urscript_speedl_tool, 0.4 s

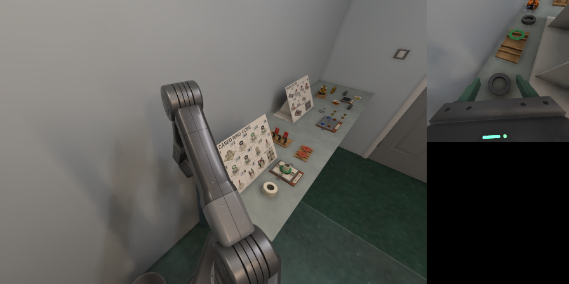R -58 738 680, 22 66 72, 96 0 -29, 80. Base. Camera 789, 0 64 77, 100 0 0

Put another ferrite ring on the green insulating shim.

speedl(in_tool([-0.004, 0.004, 0.017, 0.00, 0.00, 0.00]), a=5)
rq_move(70)
set_base([0.000, 0.000, 0.000])
